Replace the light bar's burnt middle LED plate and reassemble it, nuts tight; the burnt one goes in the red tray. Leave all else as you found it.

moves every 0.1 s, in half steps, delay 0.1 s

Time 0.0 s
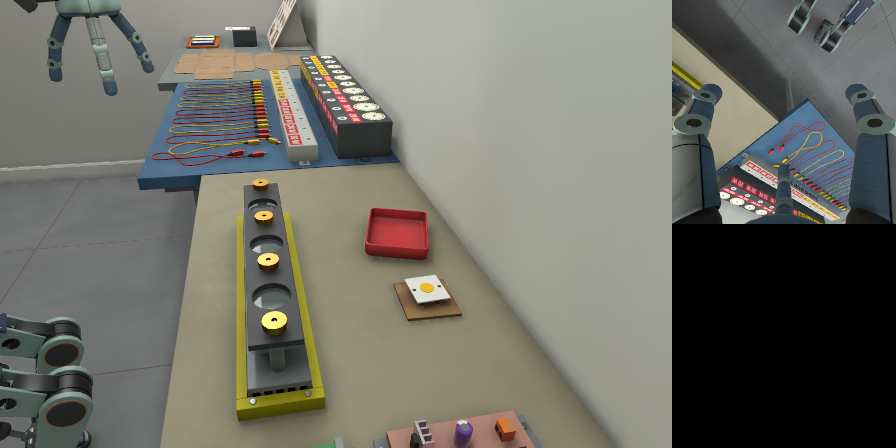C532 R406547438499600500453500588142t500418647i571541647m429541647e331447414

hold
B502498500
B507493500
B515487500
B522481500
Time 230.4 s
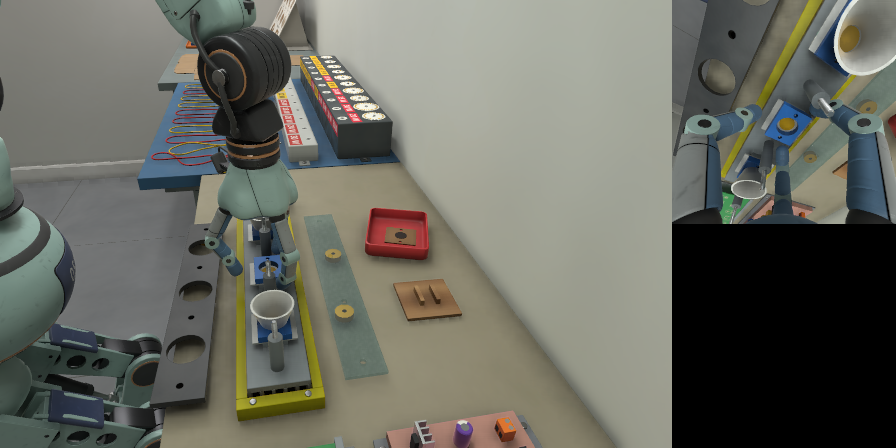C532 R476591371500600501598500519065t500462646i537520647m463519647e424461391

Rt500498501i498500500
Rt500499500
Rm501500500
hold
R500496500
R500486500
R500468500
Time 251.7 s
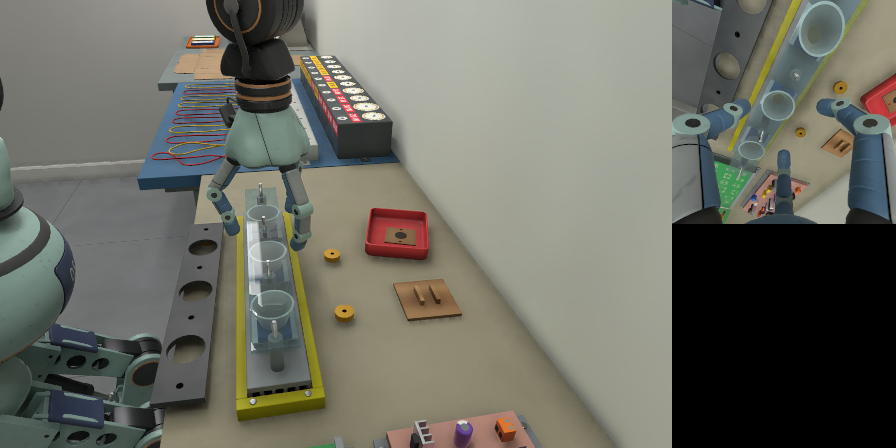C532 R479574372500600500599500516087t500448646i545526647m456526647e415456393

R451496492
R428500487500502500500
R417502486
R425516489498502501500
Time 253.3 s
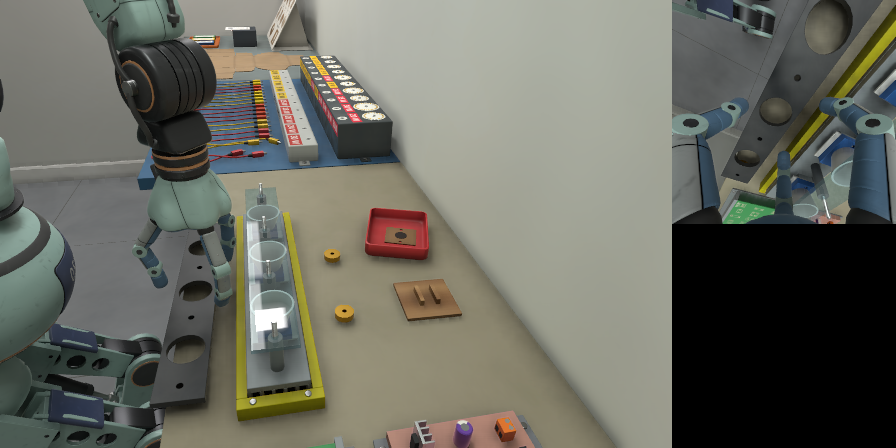C532 R456594368500600500599500515089t500447646i546526647m455526647e416457390

hold
hold
R500510500502500499500
R498520501
R497524499
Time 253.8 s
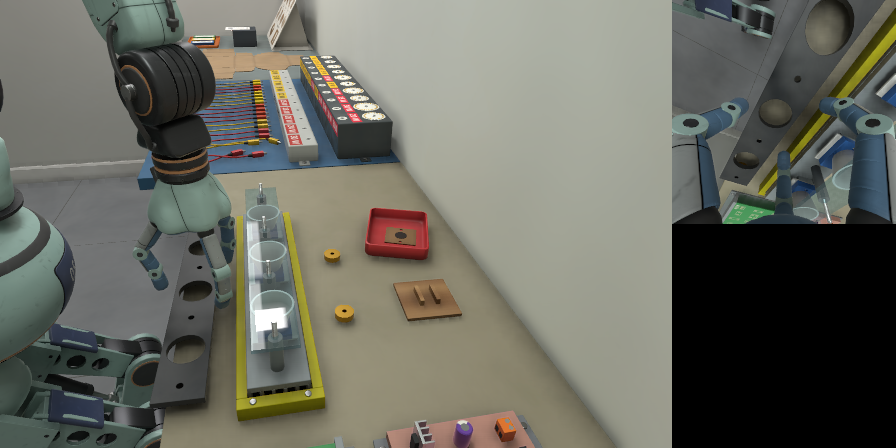C532 R455596368500600500599500515089t500447646i546526647m455526647e418458390

R500522500
R500516500
R500510500
hold
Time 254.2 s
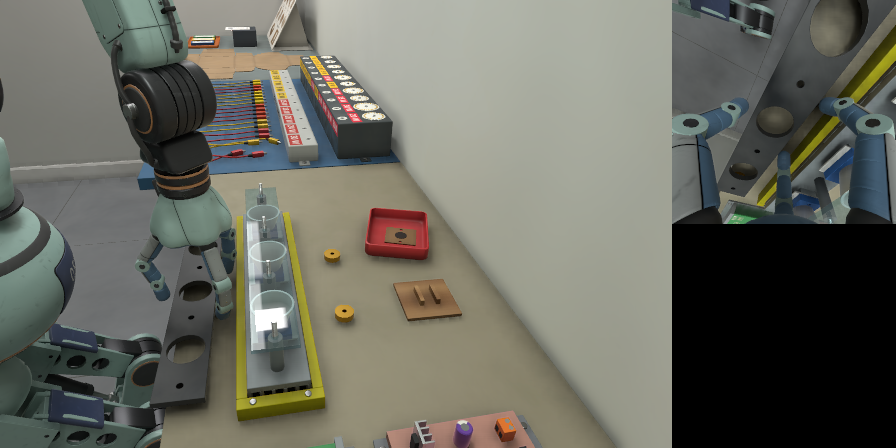C532 R455600368500600500599500515089t500447646i546526647m455526647e421460389

hold
Rt500505500i496498500m504498500
hold
Rt500505500i496498500
Rt500503500i496498500m503498499
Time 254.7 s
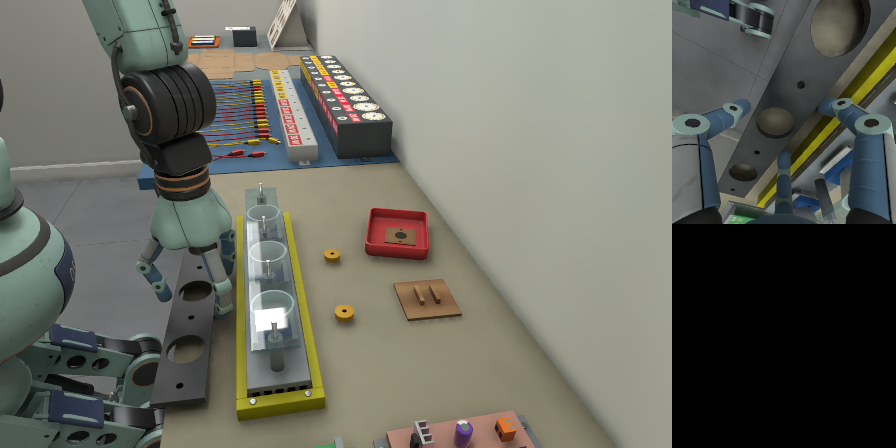C532 R455600368500600500599500515083t500451646i543525647m457525647e421460389

Rt500509499i489493498m511494498
Rt500504500i495497500m505497500
Rt500499500i501501500m499501500
Ri504501501m496501501
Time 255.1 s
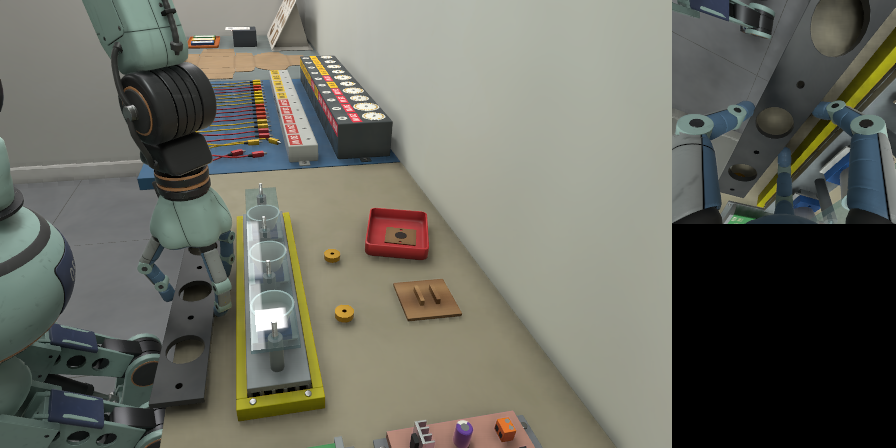C532 R455600368500600500599500515072t500454646i537522646m463522646e421460389

Rt500501500i502500500m497500500
Rm499500500
Rt500504500i494497499m506497499
Rt500509499i487493498m513492498
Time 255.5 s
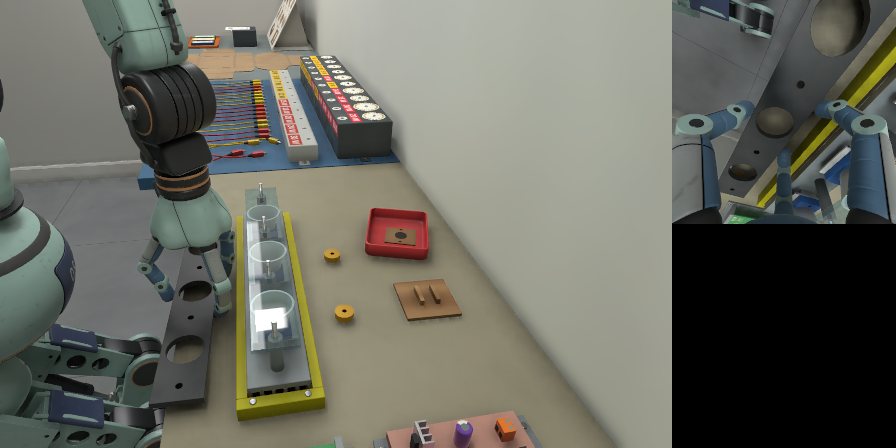C532 R455600368500600500599500515075t500454646i539523646m461523646e421460389

Rt500515497i481489495m519488495
Rt500517496i482488495m518488495
Rt500518497i489489497m512489497
Rt500513498i497491499m503492499
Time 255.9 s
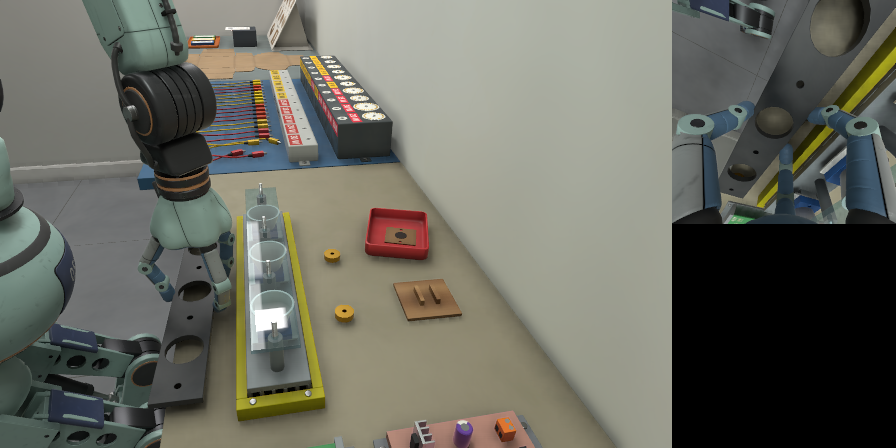C532 R455600368500600500599500515061t500455646i529521645m471520645e421460389

Ri498491499m502491499
Ri498490499m503490499
Rt500515497i496489498m504489498
Rt500516497i495488498m505488498
Rm505488497
Ri496488498
Ri497488498m503488498
Rt500516497i498488498
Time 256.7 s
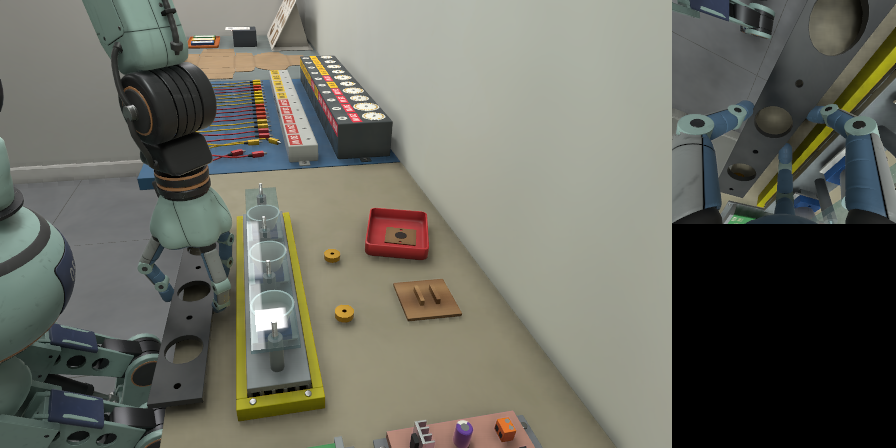C532 R455600368500600500599500515063t500454647i531519646m470519646e421460389

hold
Rt500518497i497487498m503488498
Rt500519496i495486497m504486497
Rt500520496m505486497
Rm504486497
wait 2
R500490500
R500476500
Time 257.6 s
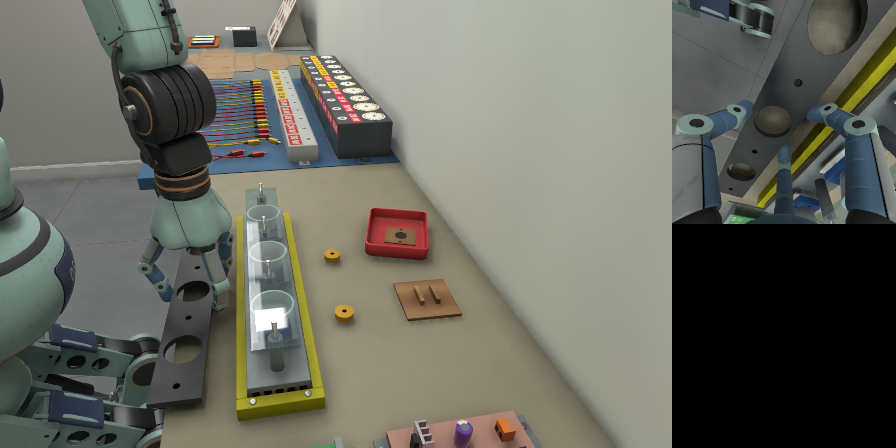C532 R455599368500600500599500515062t500453647i530518646m470518646e420459389

R500452500
R500432500
R502420499t500519497i487492496m513492496
R507420501
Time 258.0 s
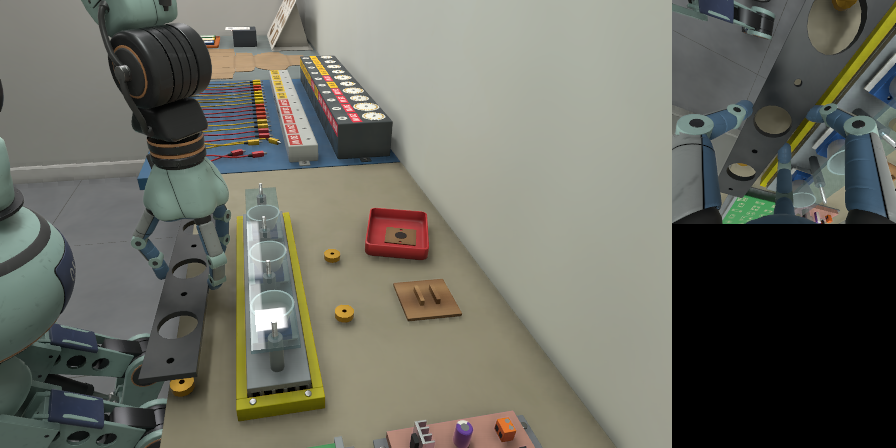C532 R455586368500600500599499515062t500454647i530519646m470519646e409453393

R525428505
R545440509500498500500t500515497i493490497m507491497
R565464512t500512498i498491498m502492498
R581484513500496500500t500509498i501493499m499494499
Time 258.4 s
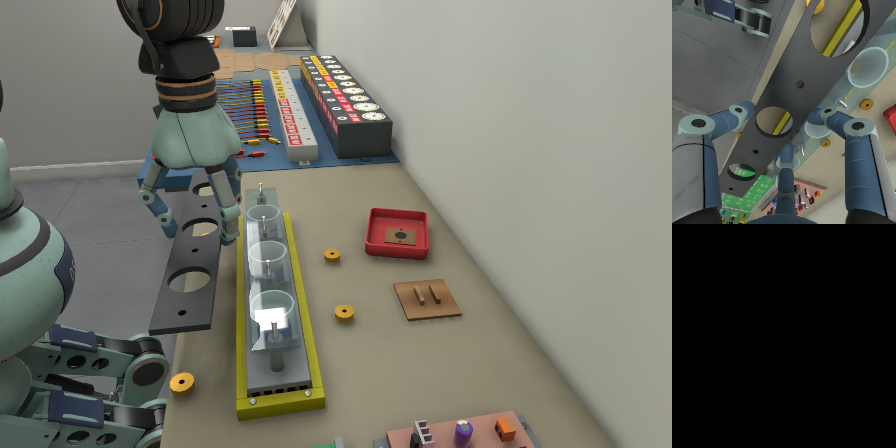C532 R464573369501600500599499516060t500455647i528520646m472520646e405452395

R576504513t500508499i502495500m497496500
R561512509500498500500t500507499i502495500m496496500
R542510508t500511498i498493499m501493499
R525508505t500514497i493490497m505490497
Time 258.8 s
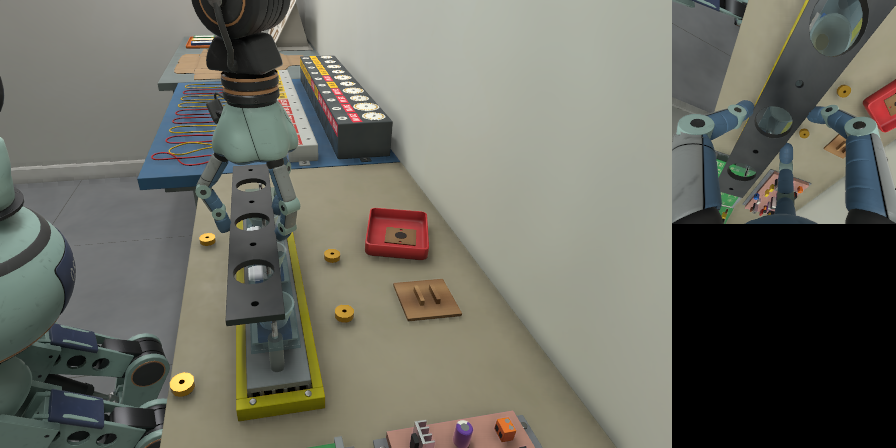C532 R478575372500600500598500518062t500454647i530521646m471520646e415456393

Rt500516497i492488496m508489497
R503500501t500515497i493489497m506490498
Ri495490498m504491499
Rt500514498i497491499m502492499
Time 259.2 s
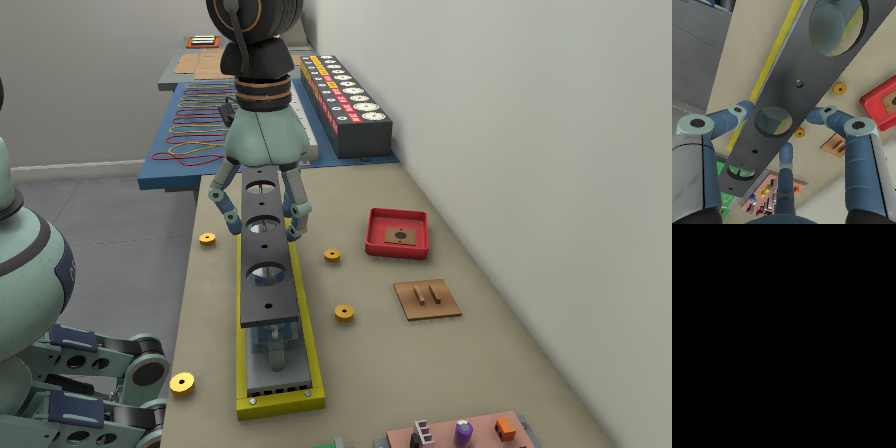C532 R480576372500600500598500518060t500454647i529520645m472519646e416457393

Rt500513498i498492499m501493499
Rt500512498i499492499m500493499
Rt500511498i500493499m499494499
Rt500510498i501493499m498494499
R500500500
R502504499499498503500t500513498i498491498m502493499
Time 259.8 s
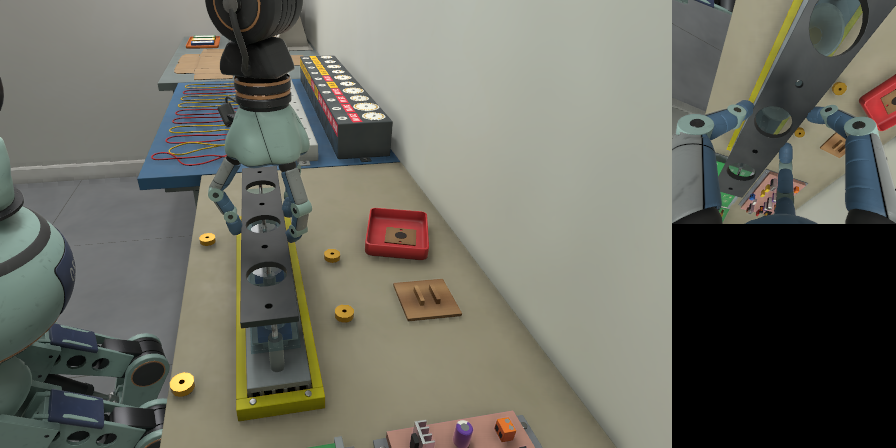C532 R480576372500600500598500518062t500454647i530520646m471520646e416457393

R503510501t500518497i493488497m507490498
R503520501499498503500t500520496i490486496m509488496
R500528500t500519496i491487496
R500526500t500517497i495489497m504490497
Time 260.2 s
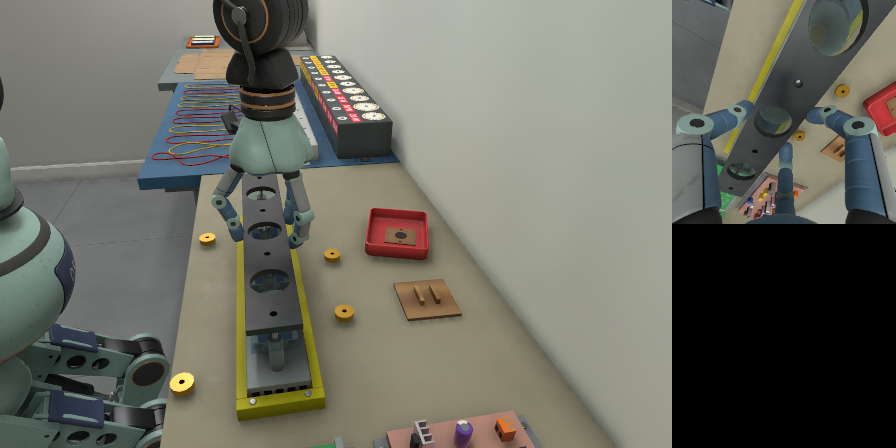C532 R480580372498600500598502519060t500454647i528519645m473519645e420459392

R500518500t500515498i498490498m501492499
R500512500t500514498i499491499m500493499
R500508500t500513498i500492499m499493500
Rt500514498i498491499m500492499
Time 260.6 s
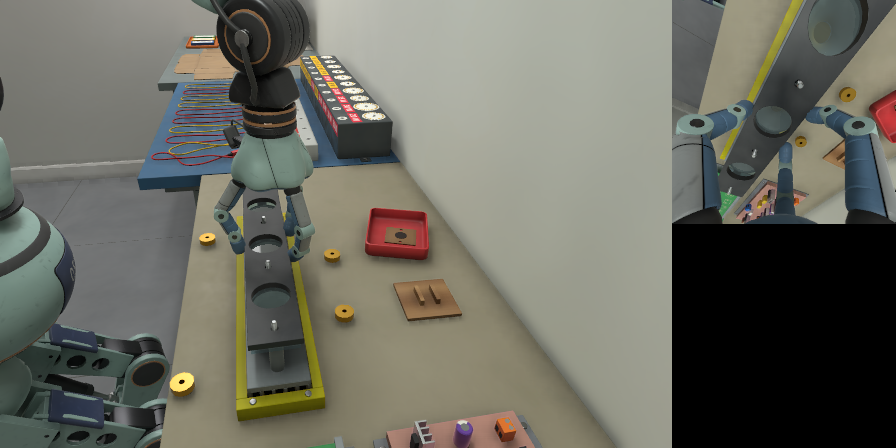C532 R480583372498600500598502519061t500453647i529519646m472519645e422460392

Rt500515498i497490498m501492499
Rt500515497m502491498
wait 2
R500502500t500508499i499495499m501496499
Rt500500501i500500501m500500501
Rt500498500i502501500m498501500
Rt500496500i504502500m496502500
Rt500491499i515507500m485507500
Rt500491500i517507501m484507501
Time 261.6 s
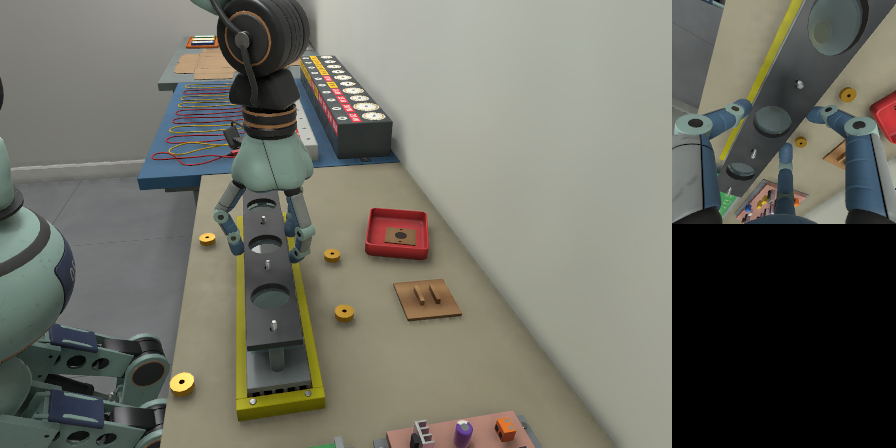C532 R480583372498600500598502519067t500450647i531521646m469520645e422460392

Rt500497500i512505501m488505501
Rt500504500i504501500
hold
hold
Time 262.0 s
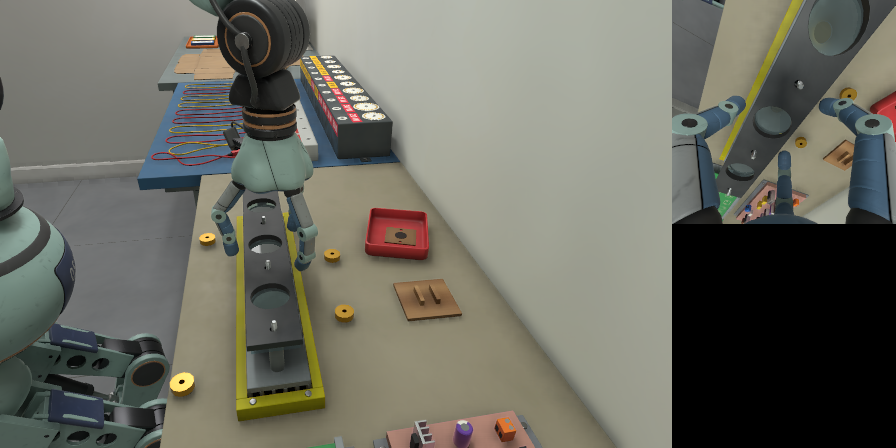C532 R480584372498600500598502519089t500446647i545526647m456526647e422460392

hold
hold
R500492500502482499500i501500500
R498480501501462497500
R498464501501438497500
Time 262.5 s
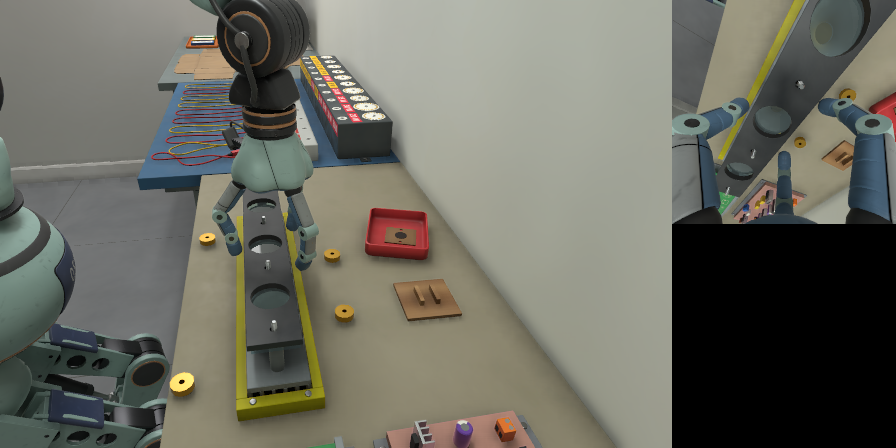C532 R480582372499600500596501528088t500448647i545526646m455526647e420459392

R496456502500418500500t500506500i495497500m505497500
R490460507498408501500t500512500i490493500m510494500
R481472516498404501500t500512500i490494500m510494500
R469482532498400501500t500512500i490494500m510494500
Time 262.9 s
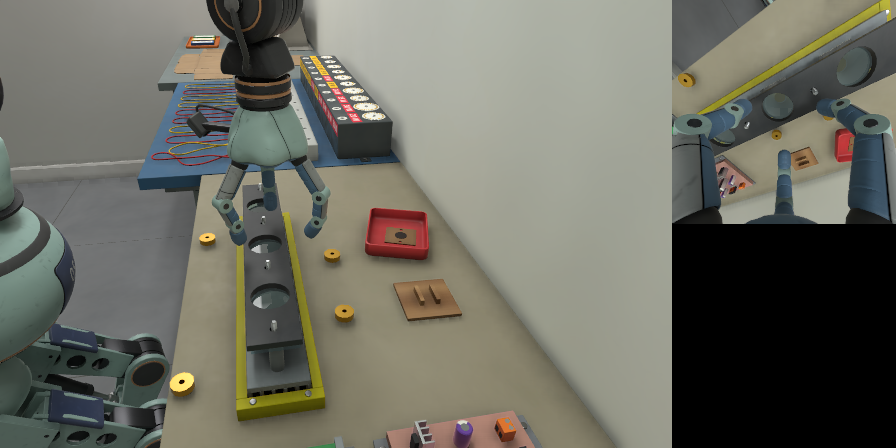C532 R479574373500600500561500579073t500456647i539522646m461523647e413455394

R455492543500402500500t500512500i490494500m510494500
R442498554501402502500t500512500i490494500m510494500
R436502560499408503500t500511500i490494500m510494500
R434514563500422500500t500505500i496498500m504497500
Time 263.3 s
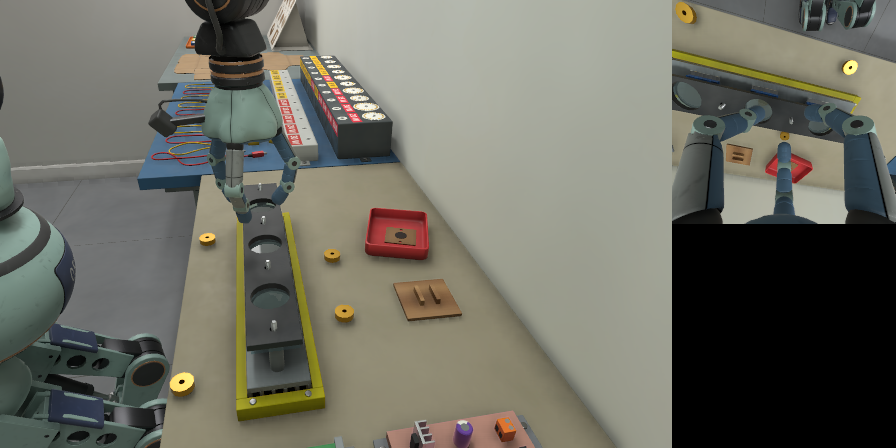C532 R470572381500600500501500600049t500469647i529517647m471517647e406452398

R435526562500438500500t500503500i496498500m505497500
R440540558500460500500t500503499i496498499m504497499
R448548551501480502500t500509497i489494496m511494496
R457554542501490502500t500503499i496498499m504498499
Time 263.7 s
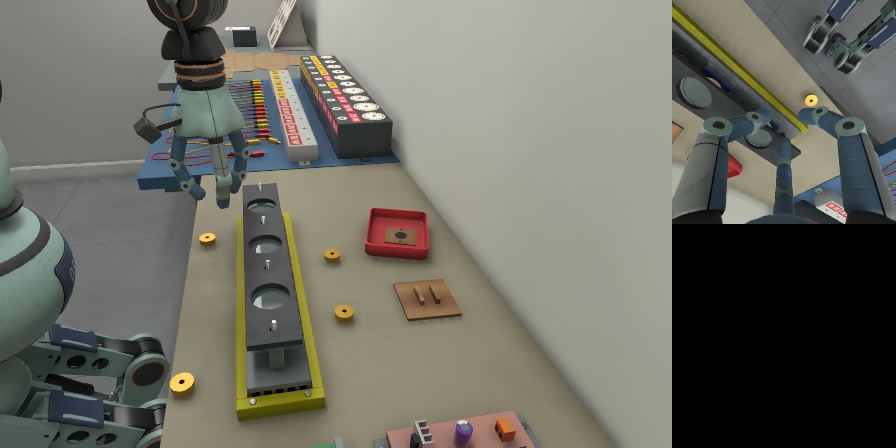C532 R456578395501600499455501589035t500475647i523513646m478513647e398450401

R466554531t500498501i501501501m498501501
R479550520
R489542510
R496534505
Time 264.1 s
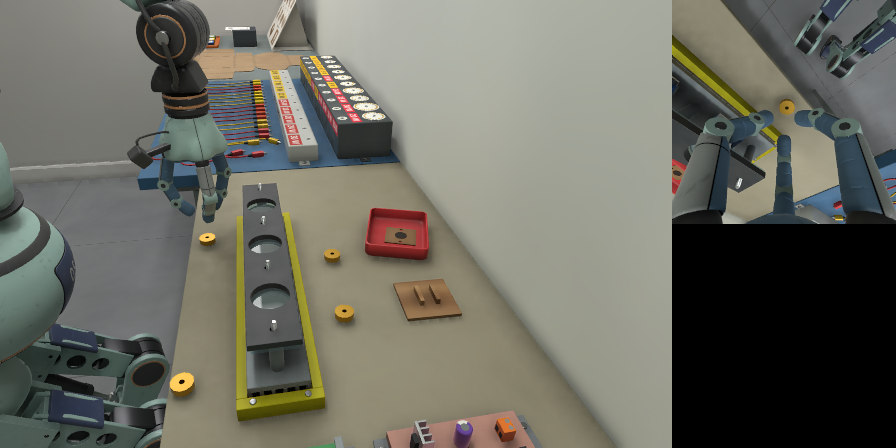C532 R448590402500600499451501587031t500476646i520512646m480512646e406452403

R498526501
R500516500
R500510500
hold
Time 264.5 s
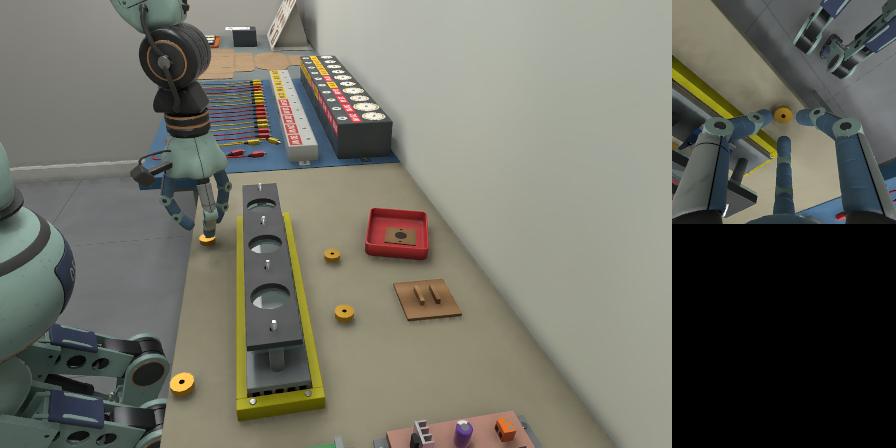C532 R447595403500600499451501587033t500476647i521512646m479512647e410454404

R500502500
hold
hold
hold
R502510499502500499500
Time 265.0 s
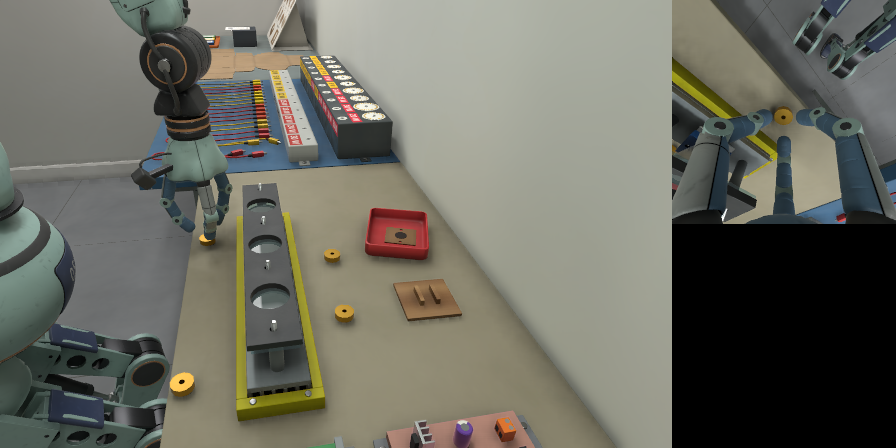C532 R447596403500600499451501587033t500476647i521512646m479512647e410454404

R501520497
R501522497
R500520500
R501516502
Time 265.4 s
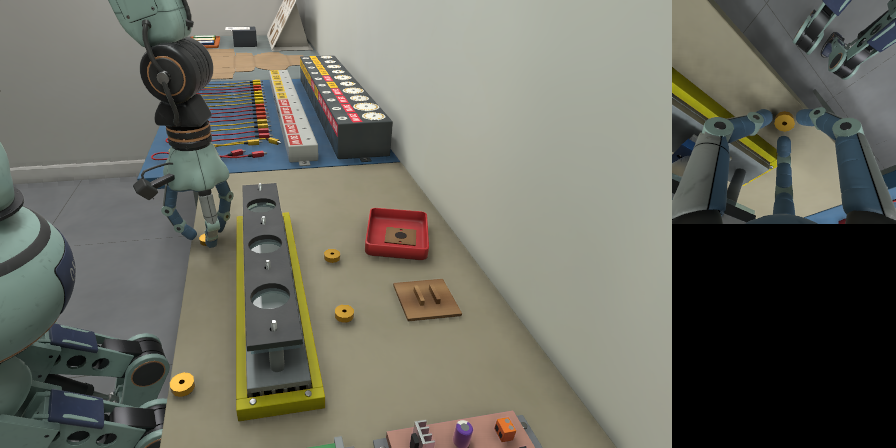C532 R448600402500600500452500587033t500476647i521512646m479512647e415457404

R501510502
R500504500
hold
hold
Rt500505500i497497500m504498500
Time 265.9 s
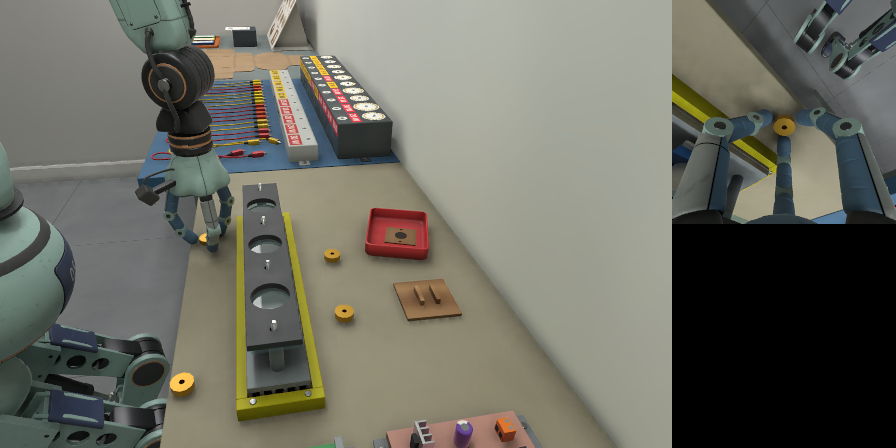C532 R448601402500600500451500587033t500476647i521513646m479512647e416457404

hold
Rt500505500i496498500m504497500
R500502500t500505500i496498500m504497500
Rt500505500i496498500m504497500
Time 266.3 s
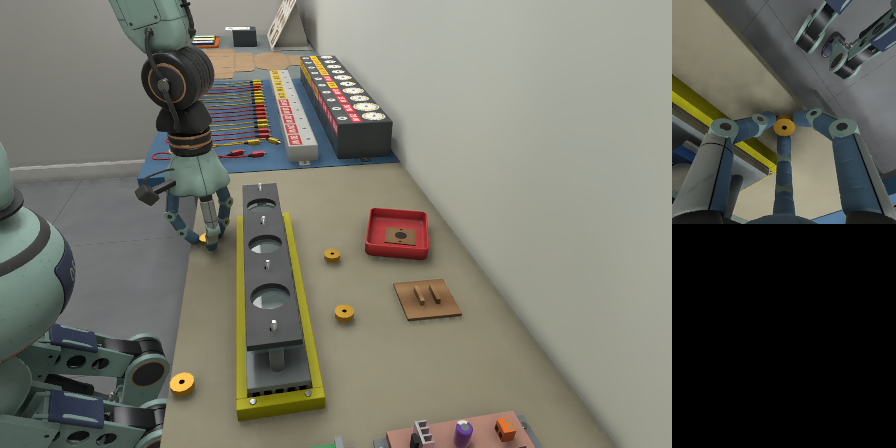C532 R448601402500600500451500587023t500481647i517510646m483510647e416457404

Rt500501500i501500500m505498500
Rt500504498i495497497m506497497
Rt500509495i488493494m512493493
Rt500514493i483490491m516491490
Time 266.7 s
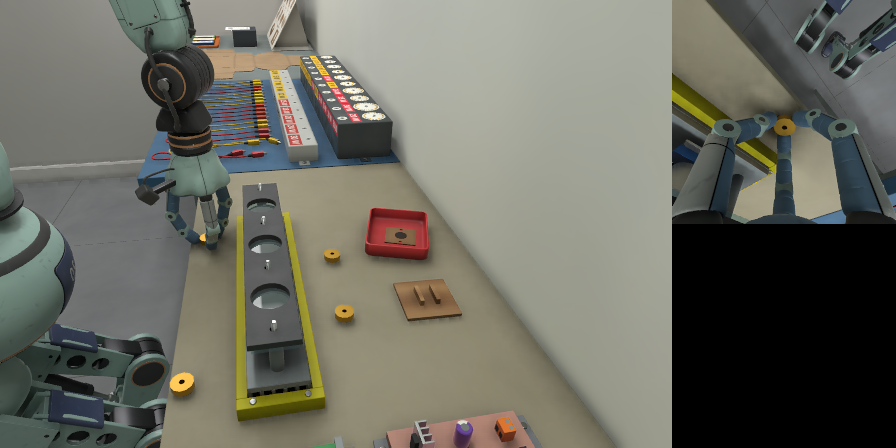C532 R448601402500600500451500587020t500483647i517510646m485509646e416457404

Rm515491491
hold
Rt500512494m514491492
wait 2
R500488500
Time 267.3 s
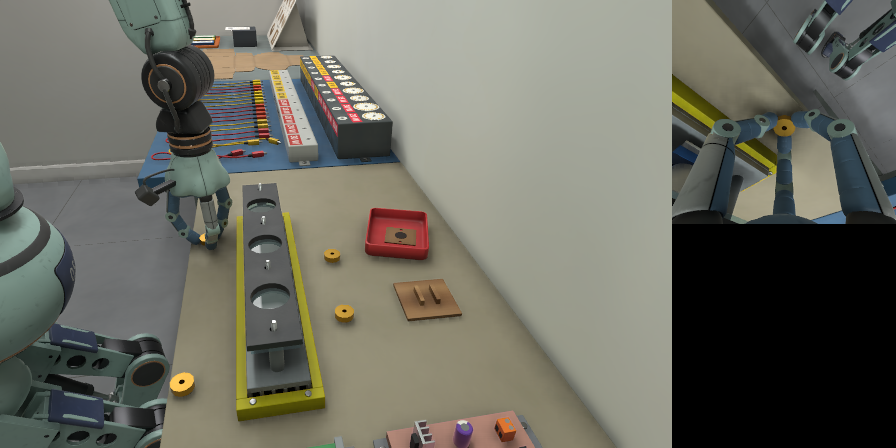C532 R448601402500600500451500587019t500483646i516509646m485509646e416457404

R500470500
R500446500
R503428501500498500500
R514416506500486500500
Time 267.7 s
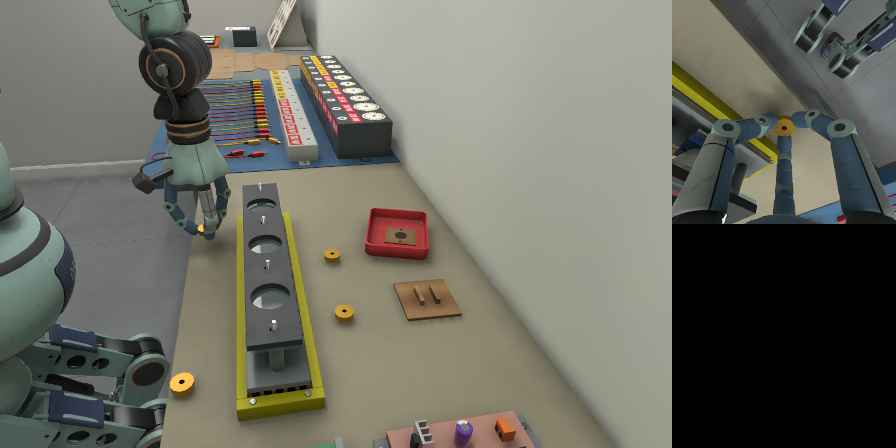C532 R448593402500600500451500587019t500483646i516509646m485509646e405452403

R532412510501472502500
R557422518501466502500
R573438523500466500500m513490492
R576462526500466500500
